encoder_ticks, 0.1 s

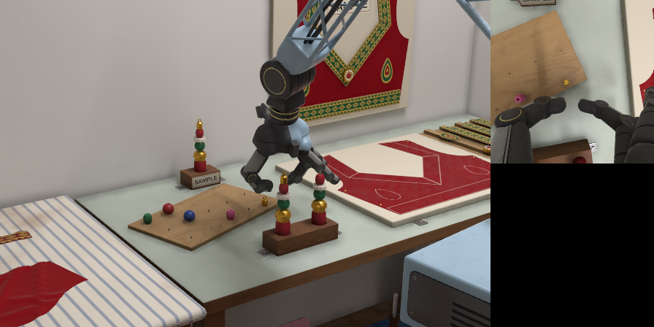R joints 23 58 12 83 -32 27 116, 875 -244 63, 25 -15 -96, -30 -95 7, 19, tips 0 -22 158, 30 124 157, 0 20 160, -30 123 159. Torso joints 578. Camera -307 873 696, 71 -62 -34, -66 -76 0
2305,2703,2180,2992,1688,2351,3366,19,0,-22,158,30,124,157,0,20,160,-30,123,159,578

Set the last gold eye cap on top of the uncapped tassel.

2302,2768,2197,2872,1738,2445,3331,19,0,-22,158,30,124,158,0,20,160,-30,125,157,578
